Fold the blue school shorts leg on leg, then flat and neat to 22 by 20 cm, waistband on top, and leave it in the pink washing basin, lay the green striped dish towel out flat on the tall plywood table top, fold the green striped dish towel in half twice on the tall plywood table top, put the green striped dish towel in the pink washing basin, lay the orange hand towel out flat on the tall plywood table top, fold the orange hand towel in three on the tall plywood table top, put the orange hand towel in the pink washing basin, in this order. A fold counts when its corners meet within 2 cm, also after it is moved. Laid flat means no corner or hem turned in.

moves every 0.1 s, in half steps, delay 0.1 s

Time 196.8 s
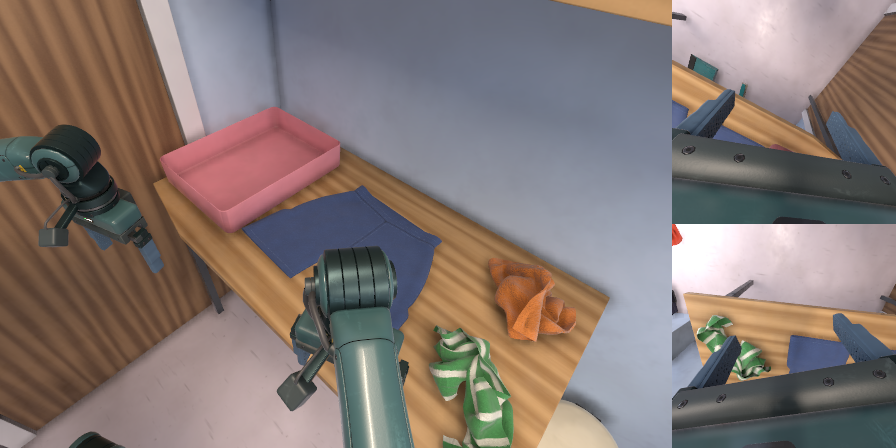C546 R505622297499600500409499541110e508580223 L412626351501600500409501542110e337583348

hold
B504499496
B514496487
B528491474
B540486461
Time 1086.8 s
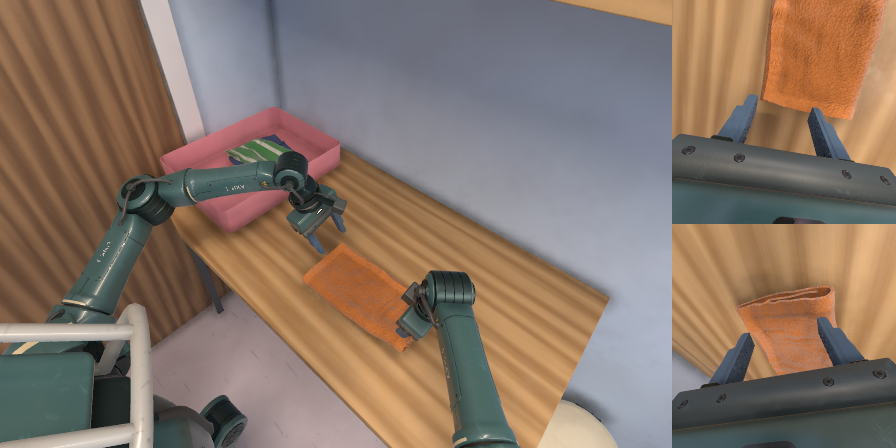C546 R544662342497593536433525430076e536608246 L501657388537593501432528432061e408624385

R509494485510474506500
R509496485514468508497
R512498484515466507500
R513498482515466507497
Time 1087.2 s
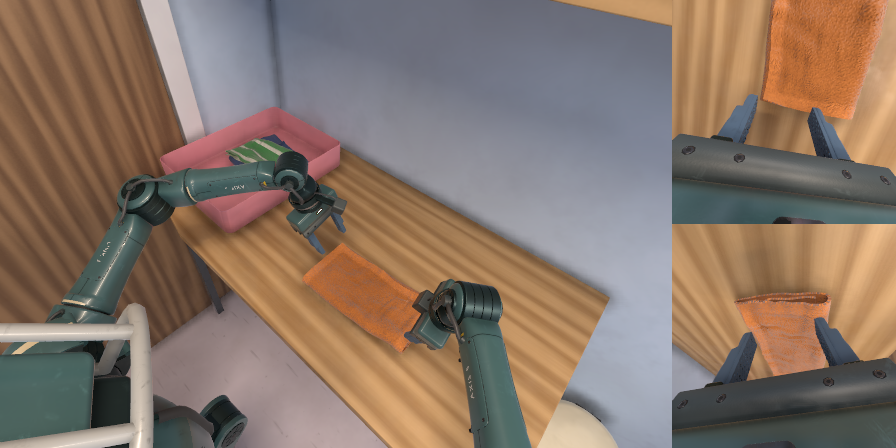C546 R546660338485590542446528421070e541615240 L501657388537593501432528432061e408624385

R511498481515464507500
R510498483516464505497
R511498486516466505500
R510496487515466507497
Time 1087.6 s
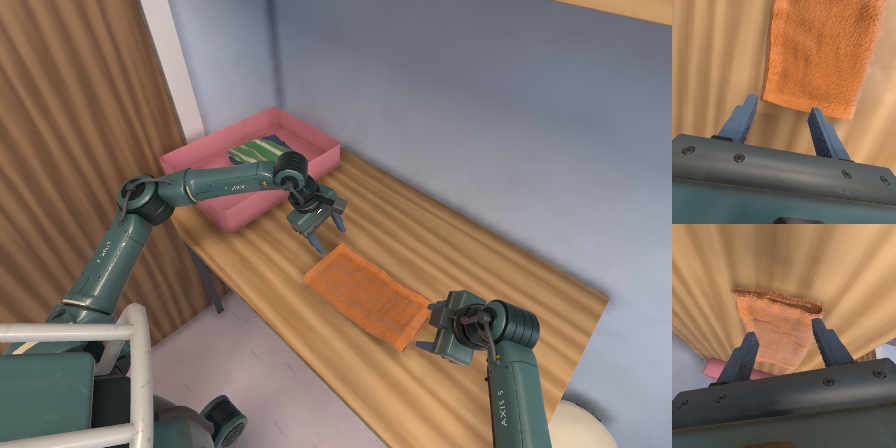C546 R548660334471584546466536413064e544622237 L501657388537593501432528432061e408624385

R506498490515466507500
R504500493516466505496
R502502497519468500500
R501502498523470497497
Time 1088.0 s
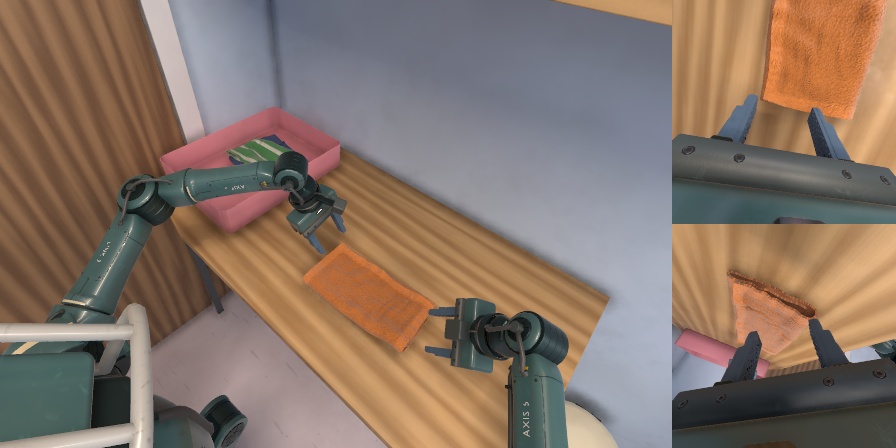C546 R550660332456577546486545412057e546627238 L501657388537593501432528432061e408624385

R500502500529474494500e505518487
R500504500530476492496
R500506500531476491500
R499508502531476491497
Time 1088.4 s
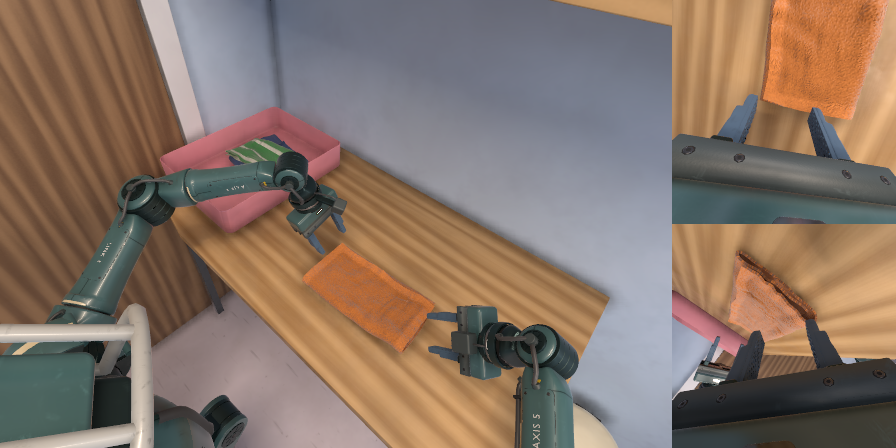C546 R550660332450569552505563422050e547632235 L501657388537593501432528432061e408624385

R499512502530476492500
R496512502530478492497
R499512502529480494500
R497510501526480495500
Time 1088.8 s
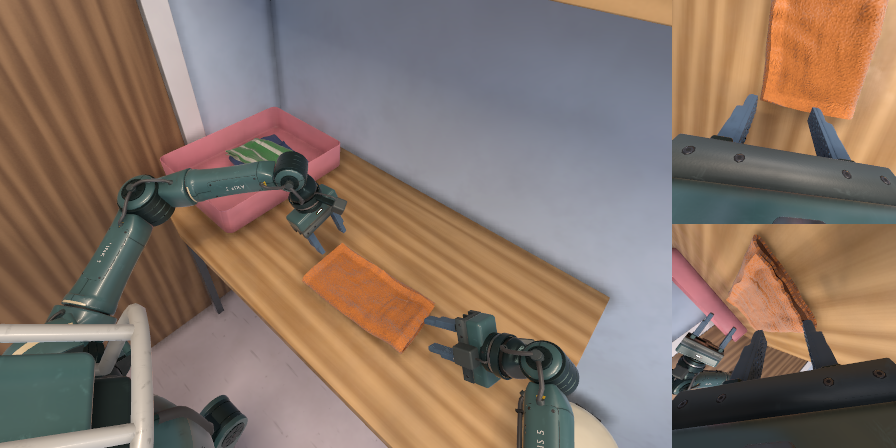C546 R549663333445560558521577440044e548638233 L501657388537593501432528432061e408624385

R496510502522482495500
R496510502520486493497
R498508503516488496500
R499508502514490497500
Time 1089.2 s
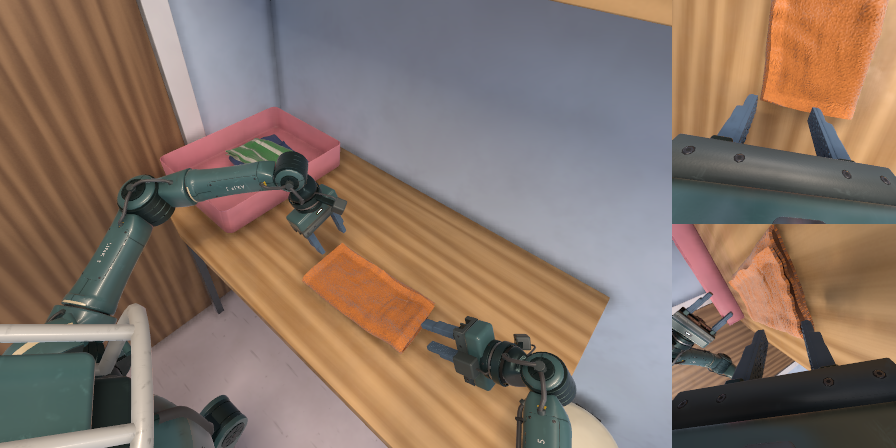C546 R549665333441553561531584457041e548642233 L501657388537593501432528432061e408624385

R499506502511492497500
R499504502508494498500
hold
hold
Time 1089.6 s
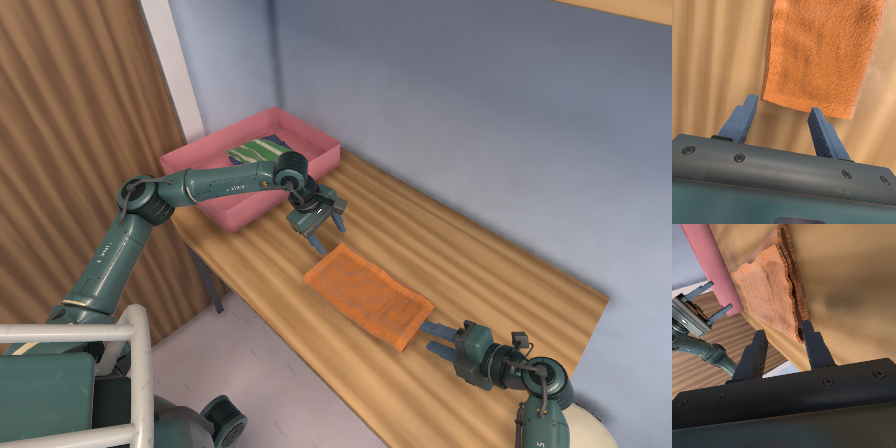C546 R548666334438550561535587465041e549644233 L501657388537593501432528432061e408624385

R500500500500500500500
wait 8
R496502500502500501500
R491504499503500502500
R489504498503500502500
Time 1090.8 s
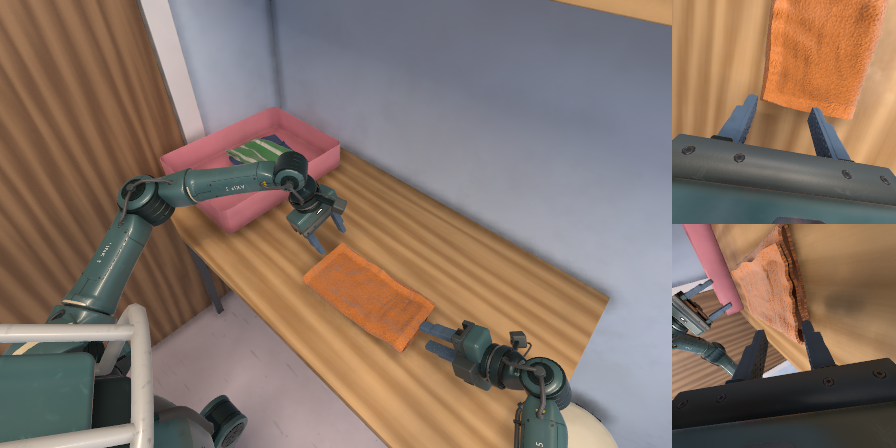C546 R547667334438549561535587466041e549644233 L501657388537593501432528432061e408624385

R489504498502500504500
R488504500502500504500
R488506500503498502500
R488504500503498502500
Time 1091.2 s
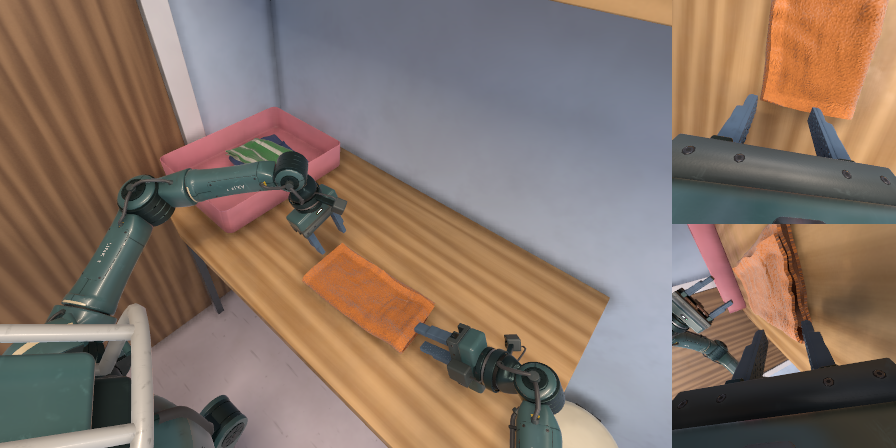C546 R545668333437546562533589468041e549646231 L501657388537593501432528432061e408624385

R491504499502500504500
R491504499502500504500
R488506500503500502500
R490506501503500502500
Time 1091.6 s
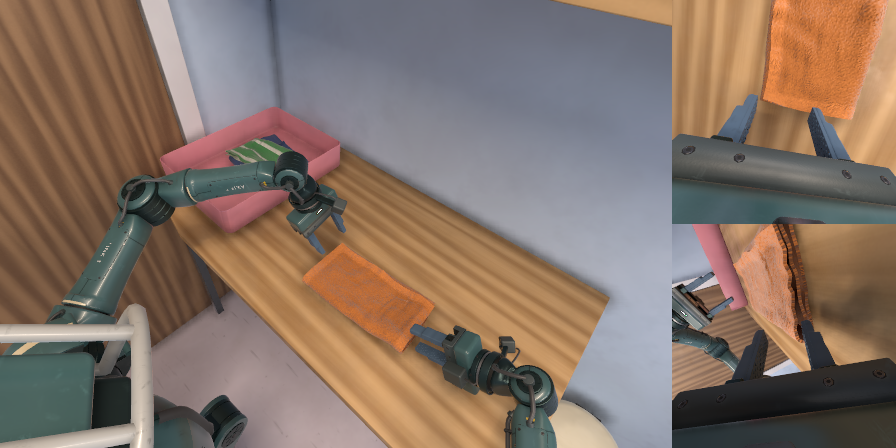C546 R543669333436544563531590470041e549647230 L501657388537593501432528432061e408624385

hold
R498500499
hold
hold
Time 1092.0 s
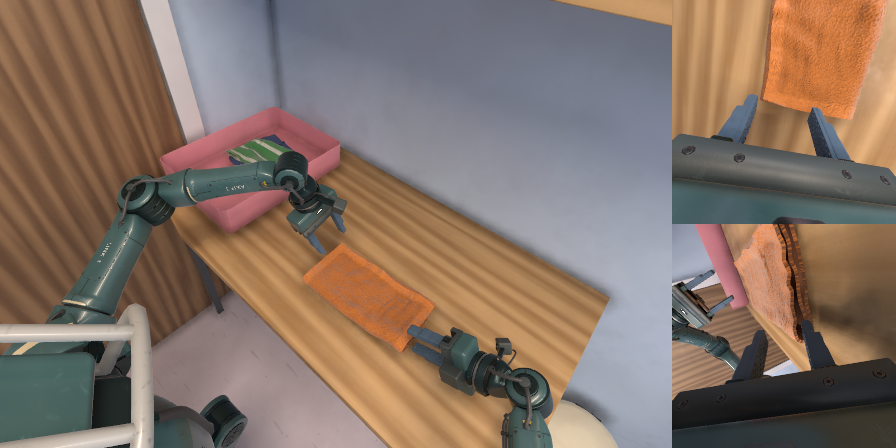C546 R542669333435543563531590470041e549648229 L501657388537593501432528432061e408624385

hold
R497502501
R495502501
R492504502
R490502501502500501500
R491502504
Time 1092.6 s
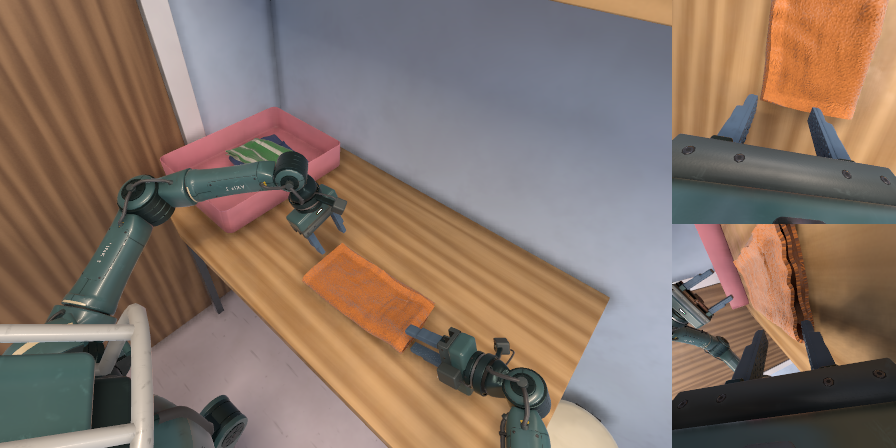C546 R541669334435543563531590470041e549648229 L501657388537593501432528432061e408624385

R491500507
R490502508
R490500508
R490500508
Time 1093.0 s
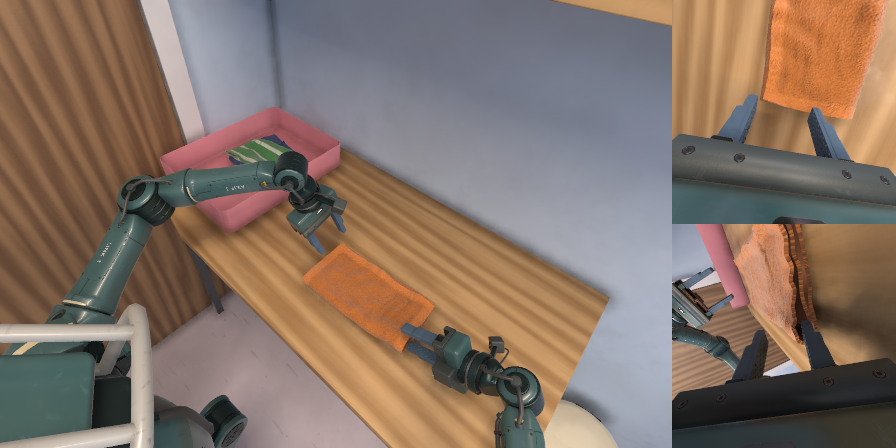C546 R539670335435542564530591471041e549648230 L501657388537593501432528432061e408624385

R492498509
R493498508
R493496508
R494496506
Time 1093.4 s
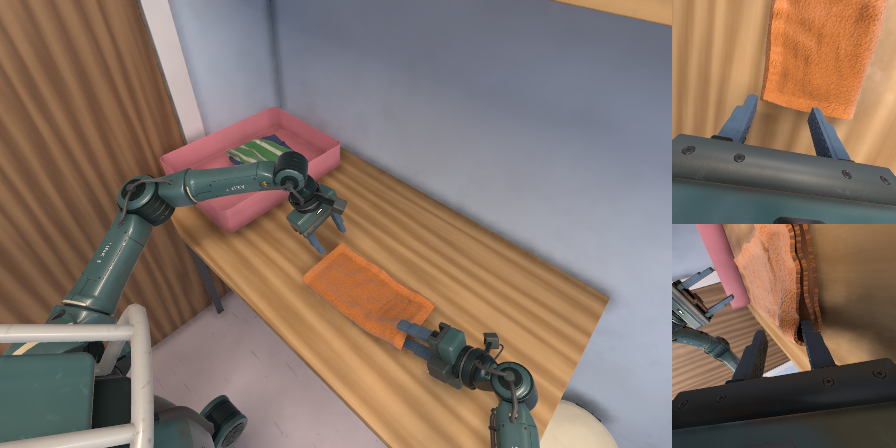C546 R537669337435542564530591471041e549648231 L501657388537593501432528432061e408624385

R497498505
hold
hold
hold
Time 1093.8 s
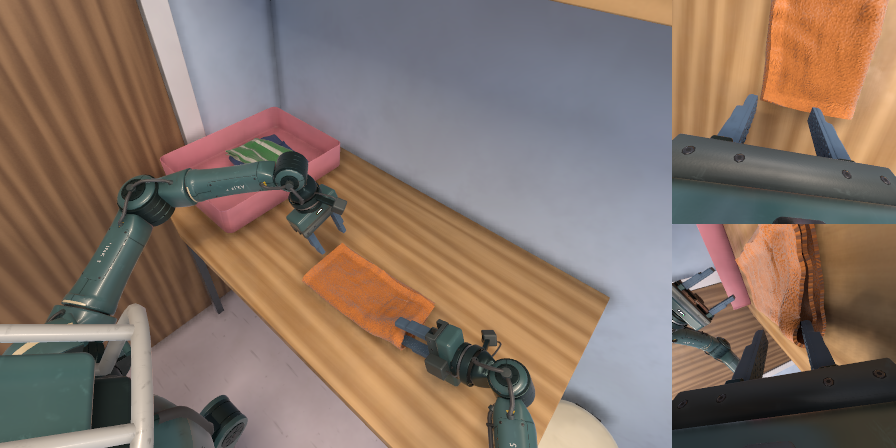C546 R537669338435542564530591471041e549648231 L501657388537593501432528432061e408624385

R498498499
R499494497
R499490495
R499490495497500501500
R500494493
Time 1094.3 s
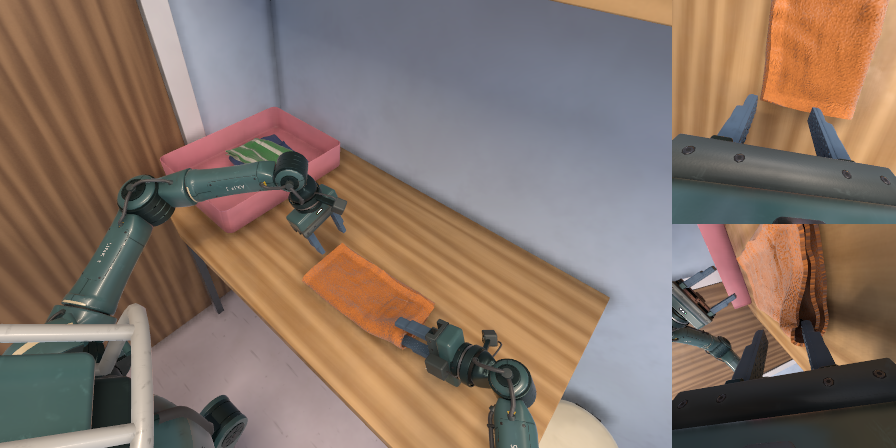C546 R536667337435542563530591470041e549647231 L501657388537593501432528432061e408624385

R502498492
R501498494
hold
hold
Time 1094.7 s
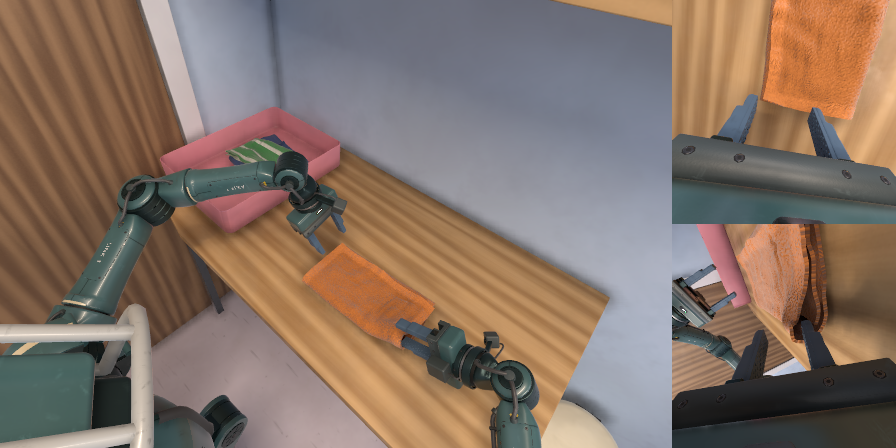C546 R537667336435542563530591470041e549647230 L501657388537593501432528432061e408624385

hold
R500502500
R499504502
R497508505503500499500
R495506509
R493504508
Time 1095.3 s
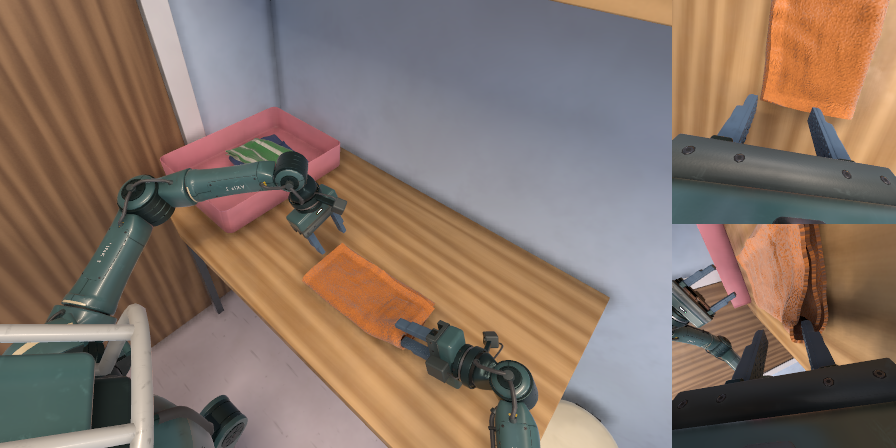C546 R536668336435542564530591471041e549648230 L501657388537593501432528432061e408624385

R492502509
R494502510e500494504
R494502510
R495502509
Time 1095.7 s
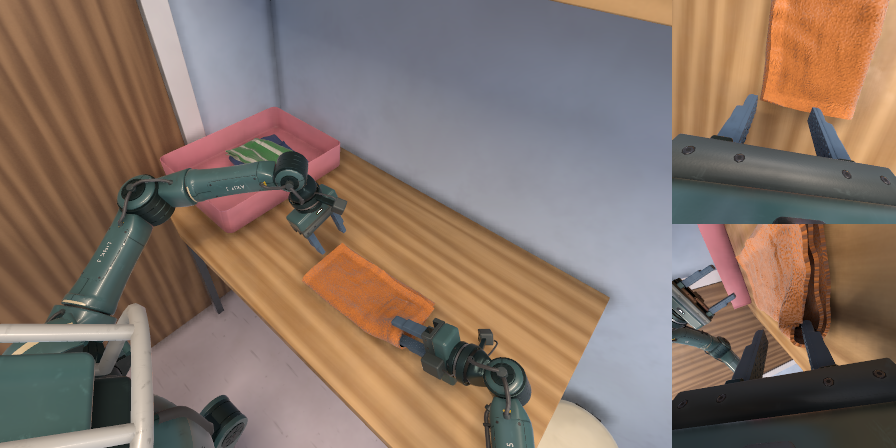C546 R535668338435542564530591471041e549647232 L501657388537593501432528432061e407623385

R496504507
hold
R499498502
hold
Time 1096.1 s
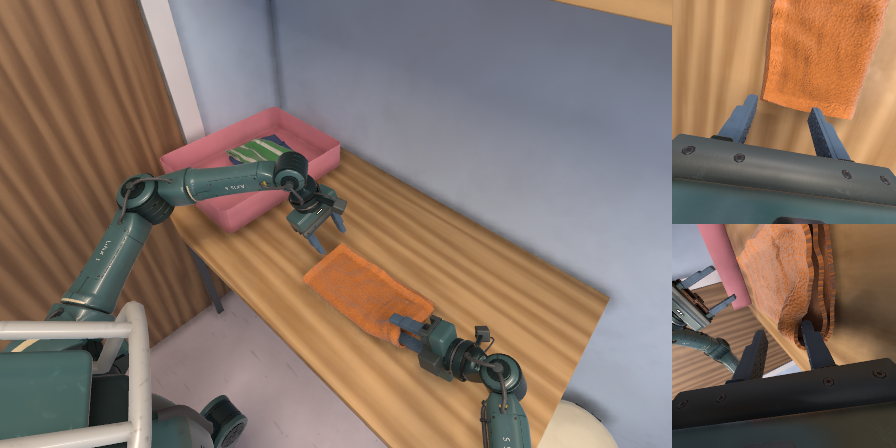C546 R534668340435542564530591471041e549647233 L501657388537593501432528432061e407623385

hold
R502500497
R507500492
R512500488
R514500488
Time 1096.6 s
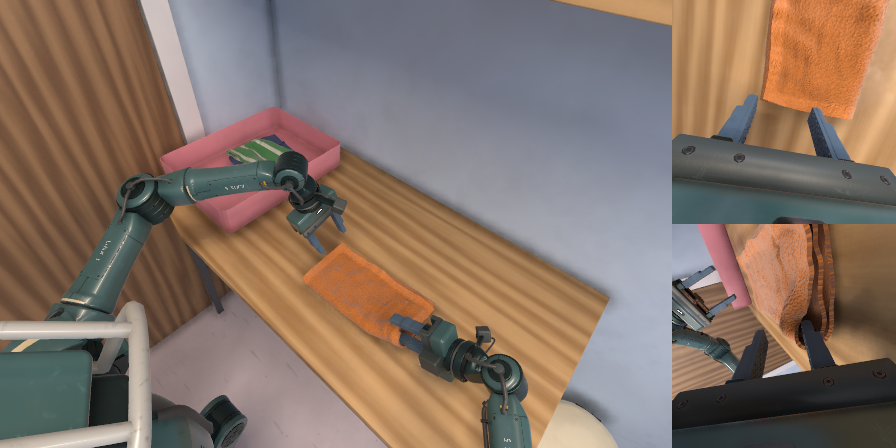C546 R535668339435542564530591471041e549647232 L501657388537593501432528432061e407623385

R521498485498502499500
R525498482
R527496481
R529496482500500500497
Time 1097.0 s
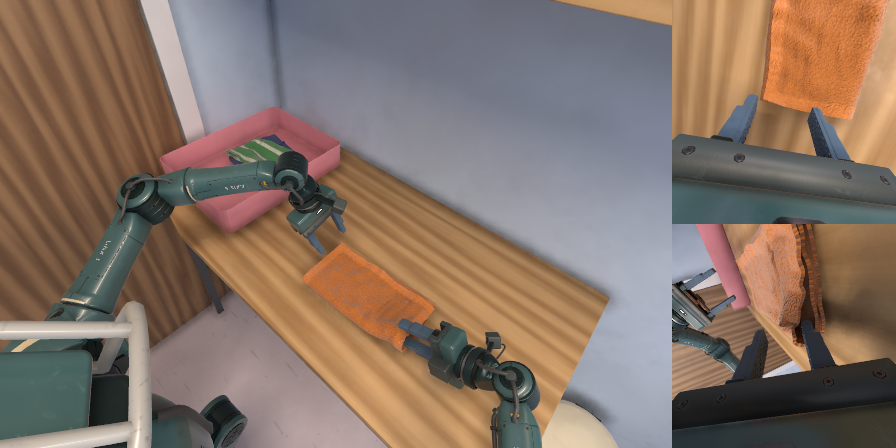C546 R539668335436543564530590470041e549647229 L501657388537593501432528432061e407623385

R527498490498500499497
R523500500495500497500
R524502510494498494500
R527502516493500491500
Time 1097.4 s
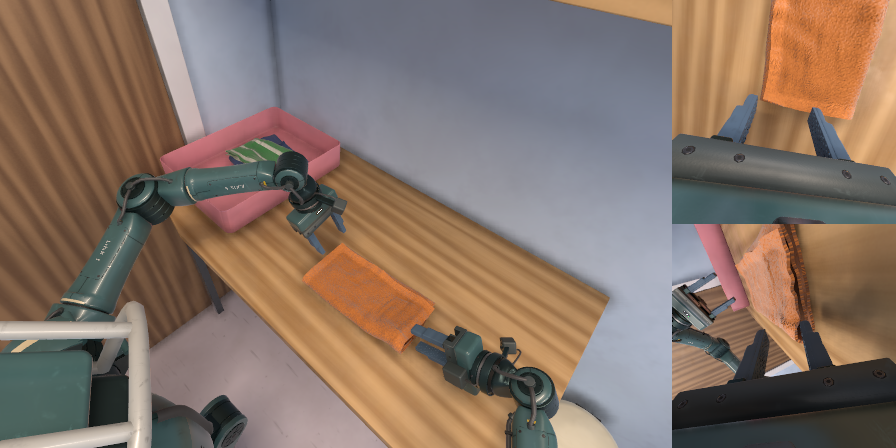C546 R545668334437545563532589468038e549646232 L501657388537593501432528432061e407623385

R527504521493500491500
R526504523492500493497
R525506524494500494500
R525506524496500495500
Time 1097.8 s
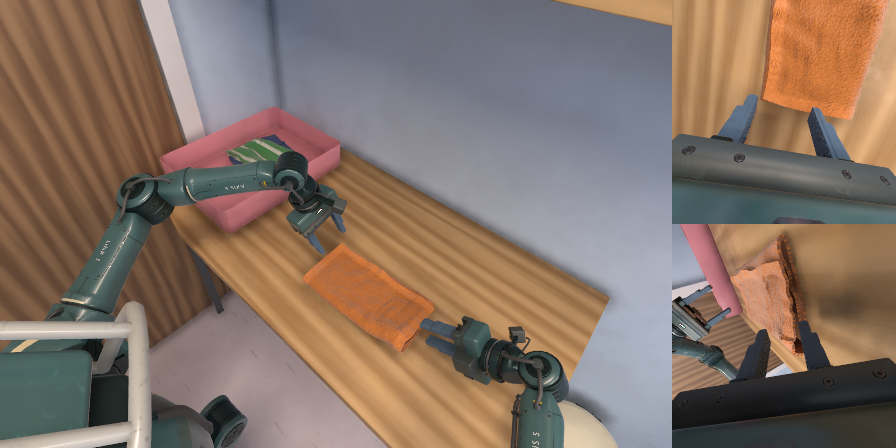C546 R551668338439551560536586464035e548644240 L501657388537593501432528432061e407623385

R522506525
R521506524
R520508526
R518508525500502500497
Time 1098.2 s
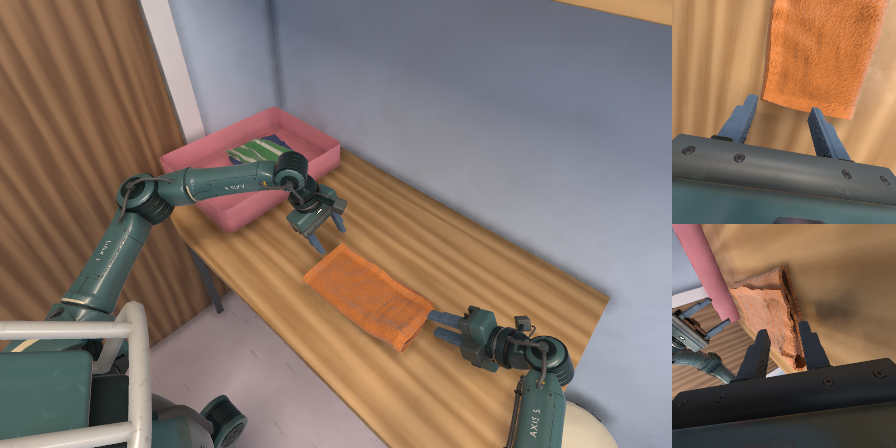C546 R555670343439553559538585463035e547644249 L501657388537593501432528432061e407623385

R516508524
R515506518
R511504513500500500500
R505504510
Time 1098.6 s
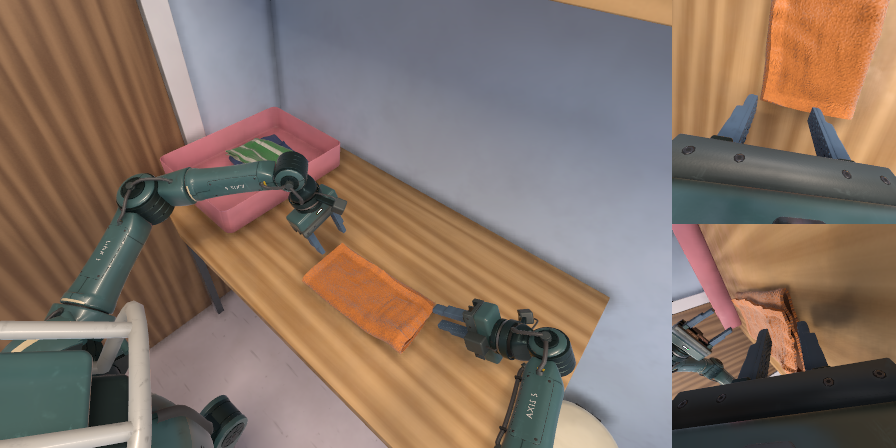C546 R559671347440553560538585463032e545645256 L501657388537593501432528432061e407623385

hold
hold
hold
R500498500496500495500
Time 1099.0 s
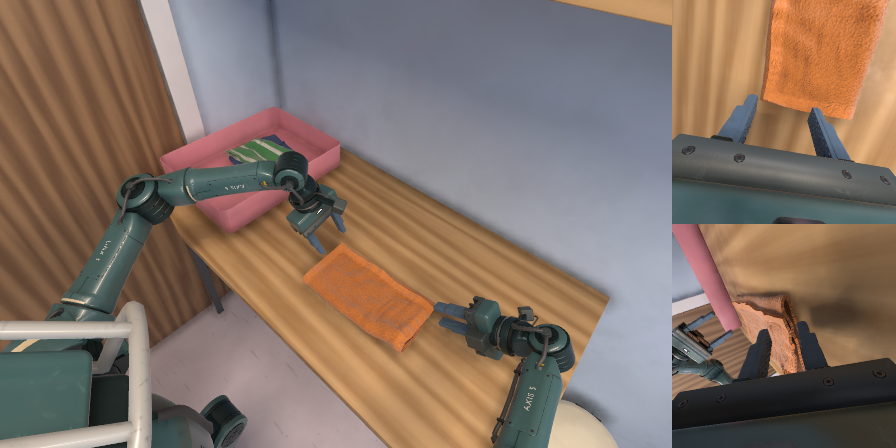C546 R559672348440553560538585463032e545645257 L501657388537593501432528432061e407623385

R499494502492500490503
R496490502488500486500
R495488504482500483504
R492488505477500477500
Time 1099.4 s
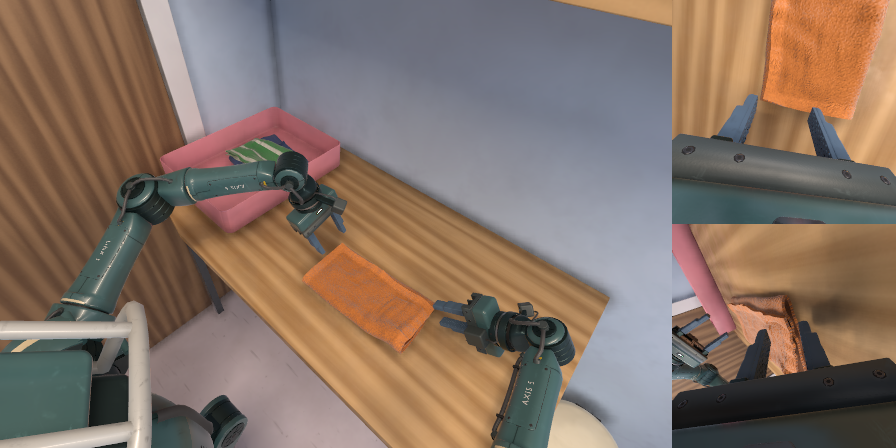C546 R559670348444561556544579457037e544640259 L501657388537593501432528432061e407623385

R492488505474500473503
R495492504474500473500
R494496506474500473500
R494498506473500472500
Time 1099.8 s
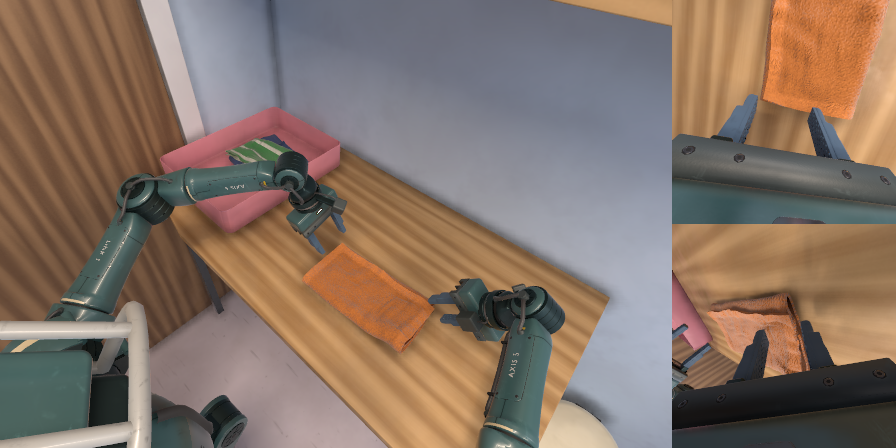C546 R557668350457580542557560444040e541632264 L501657388537593501432528432061e407623385

R494500506473500472500
R493502508474500473500
R491506507474500473500
R493508508474500473500
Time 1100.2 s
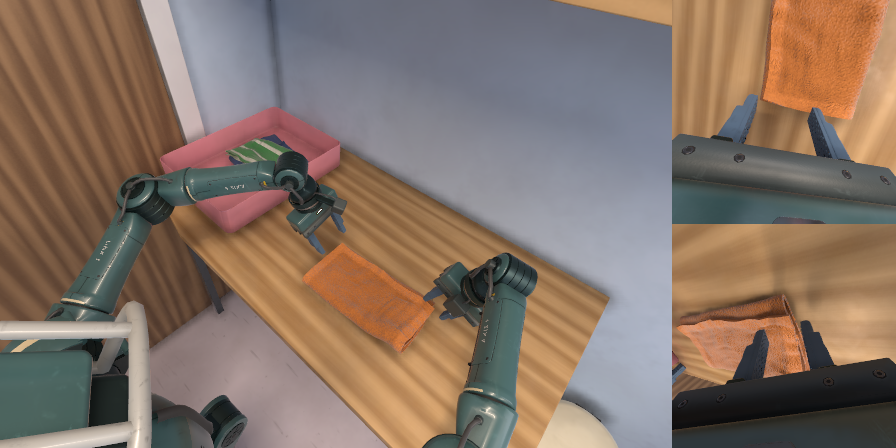C546 R556668351474593525567536435040e535626272 L501657388537593501432528432061e407623385

R493510508473500472500
R494512506474500473500
R496514502478502475500
R500518500488502486500
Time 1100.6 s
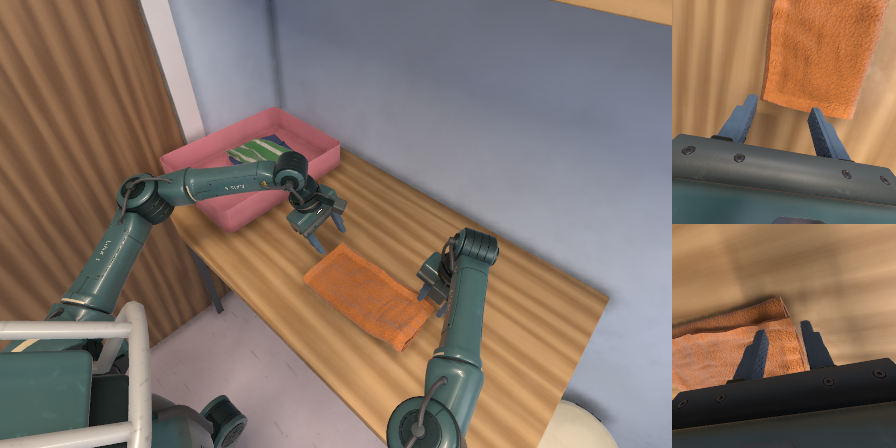C546 R555670352494600506571509430040e528624281 L501657388537593501432528432061e407623385

R500522500496500495500
R502520501
R500516500e502500501
hold
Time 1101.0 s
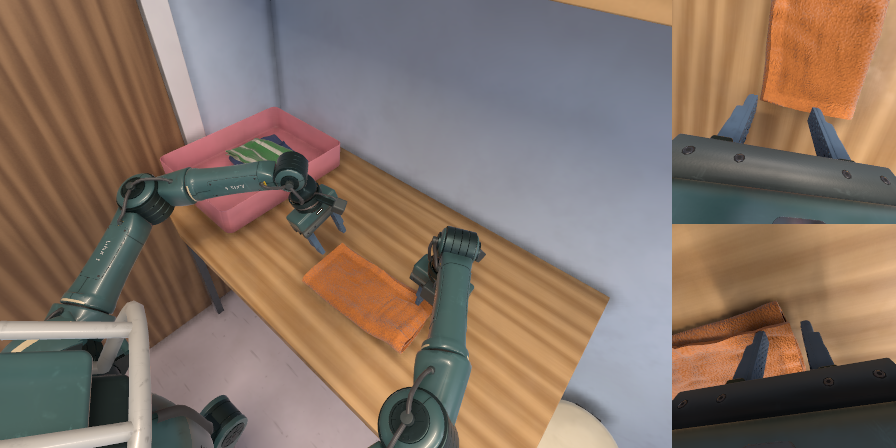C546 R555674352498600503571503430040e528625281 L501657388537593501432528432061e407623385

R500502500
hold
hold
R496500502500500500493
R495500504499500502487
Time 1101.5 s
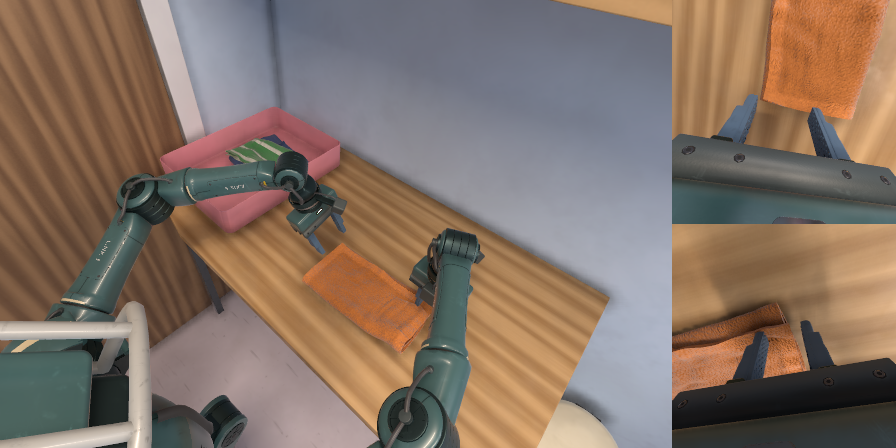C546 R555675352498600503571504430040e528625281 L501657388537593501432528432061e407623385

R494500506
R494500506500500500490
R494498506
R495496504500500500497
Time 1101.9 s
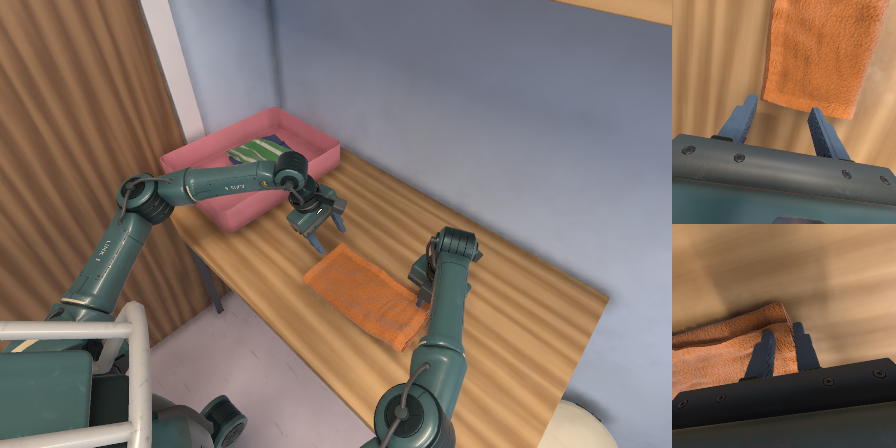C546 R553675354497600503571504430018e526625283 L501657388537593501432528432061e407623385

R495496504
R495496504500500500495
R495498504
R498498503
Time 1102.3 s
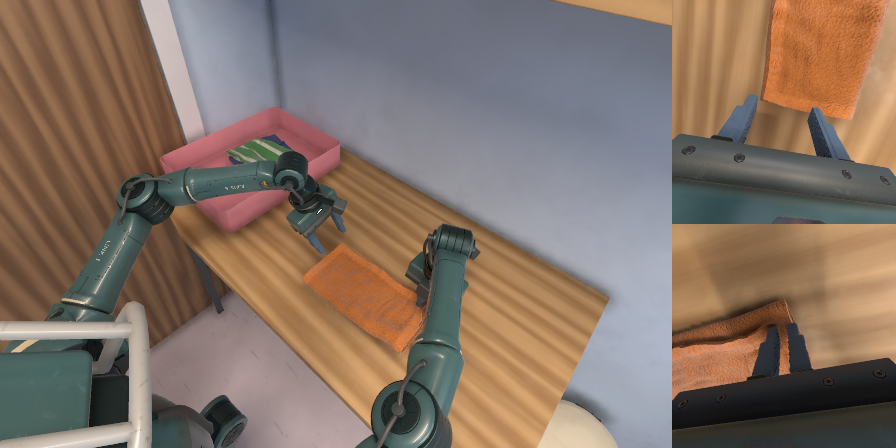C546 R552674354497600502571504430011e526625284 L501657388537593501432528432061e407623385

hold
R499500502
hold
hold
R497502501500500500490
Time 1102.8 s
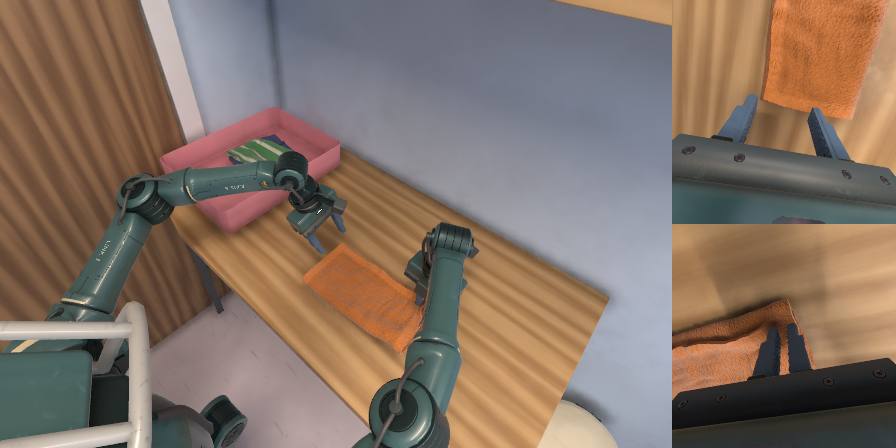C546 R552674355497600503571504430011e525625284 L501657388537593501432528432061e407623385

R495504504
hold
hold
hold
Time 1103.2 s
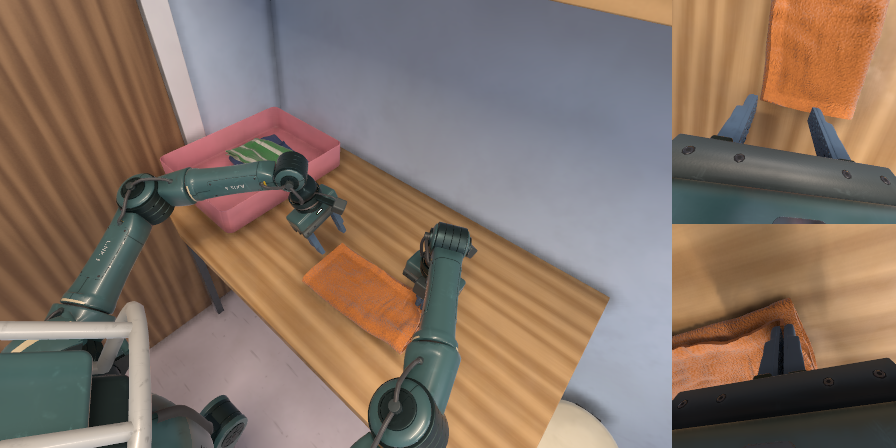C546 R551674355497600502571504430003e525625284 L501657388537593501432528432061e407623385

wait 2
R500496500503498502500
R501492498508498507500
R505486496514500515500
R507482497518500520500
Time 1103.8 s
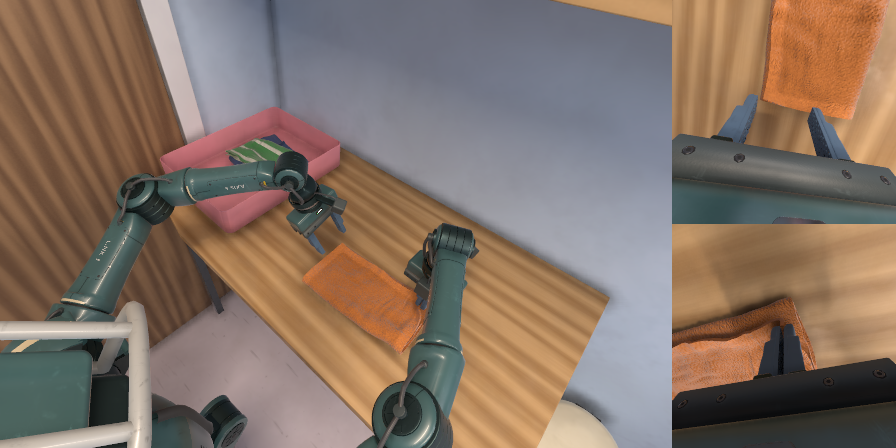C546 R552673355492599508571511431003e527625282 L501657388537593501432528432061e407623385

R507484497522500522500
R507490497523500523500
R509494496524500526500
R512494500524500526500
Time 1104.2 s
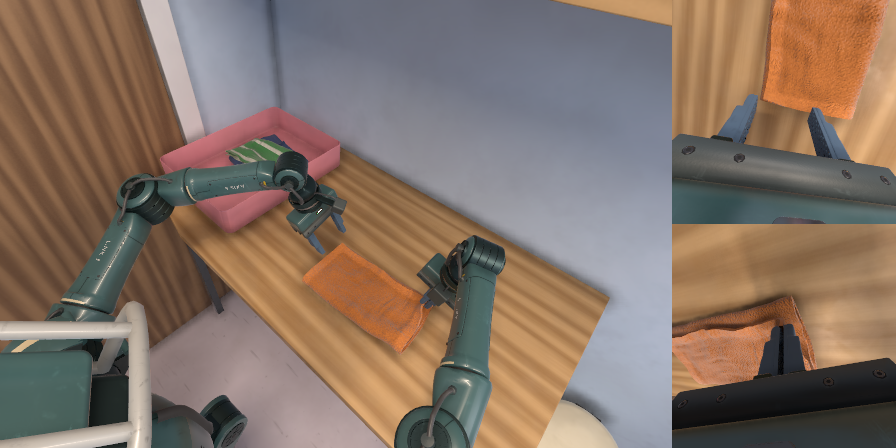C546 R553671354476594524567534434003e534627274 L501657388537593501432528432061e407623385

R511496502523500523500
R511498502523500523500
R511498502522500525500
R512500503522500525500
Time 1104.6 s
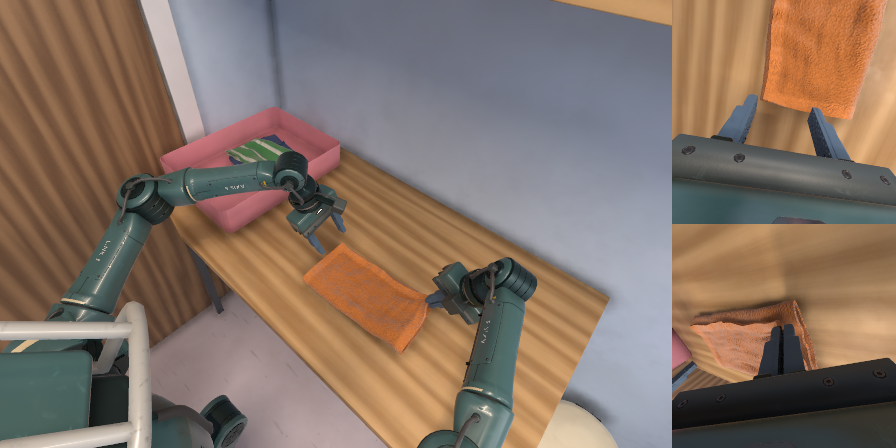C546 R556670355460583539559555442003e538632270 L501657388537593501432528432061e407623385

R510506503523498523500
R508508502523500521500
R506508501516500516500
R503504502512500512500
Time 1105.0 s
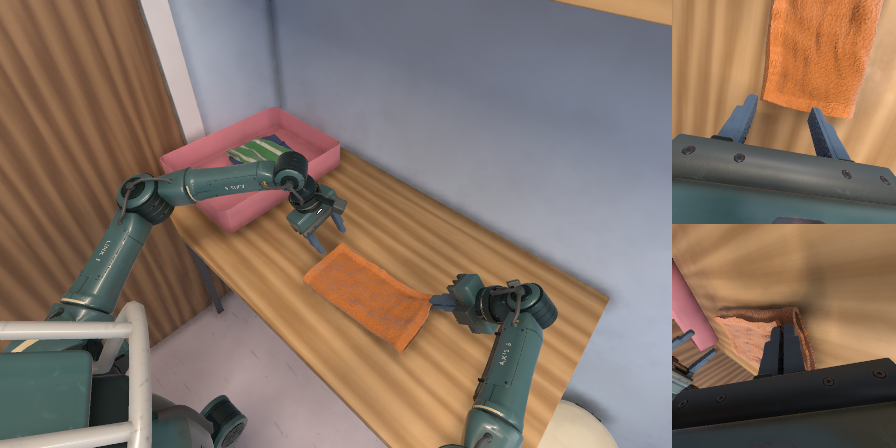C546 R558671355449570550550572451003e540639268 L501657388537593501432528432061e407623385

hold
hold
R500500500
R500502500499500502500
hold
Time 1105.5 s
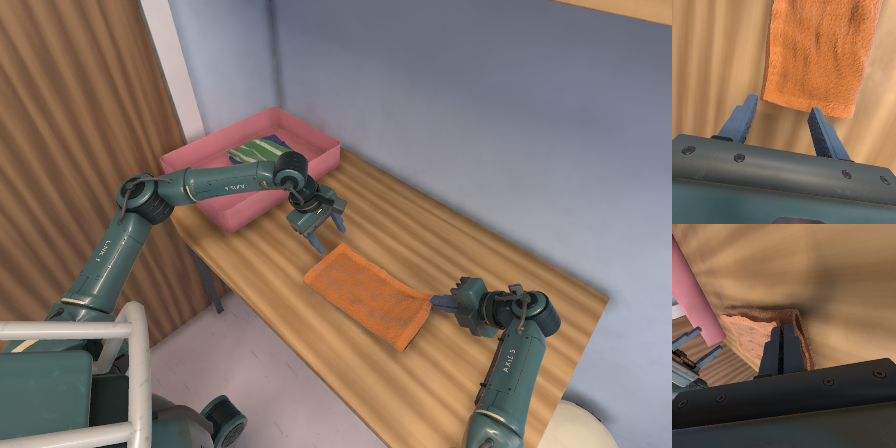C546 R558672355447567552548574453003e540640268 L501657388537593501432528432061e407623385

R500500500
hold
hold
R502498504
R504498505
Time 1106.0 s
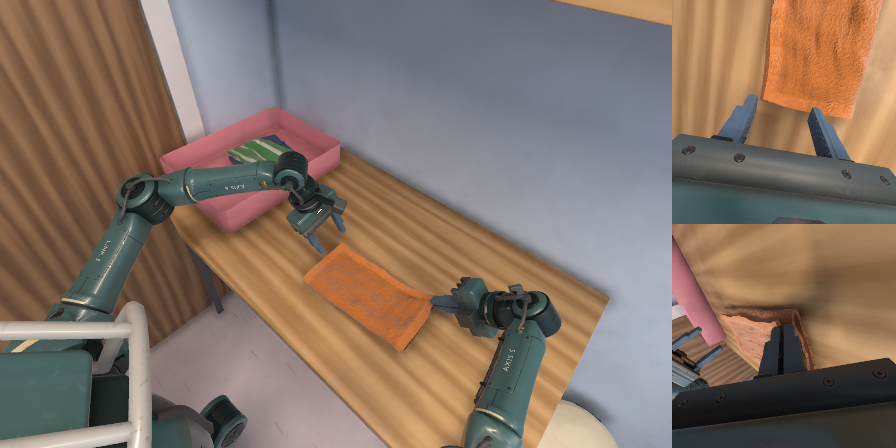C546 R558672355447567552548574453003e539640269 L501657388537593501432528432061e407623385

R504498505
R504500505
R504504505
R502508504
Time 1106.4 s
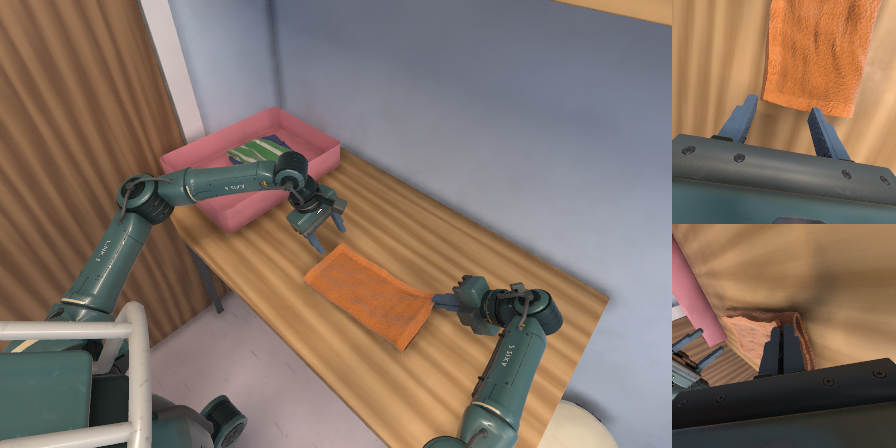C546 R559671356447567552548574453003e538640273 L501657388537593501432528432061e407623385

hold
hold
hold
hold
hold
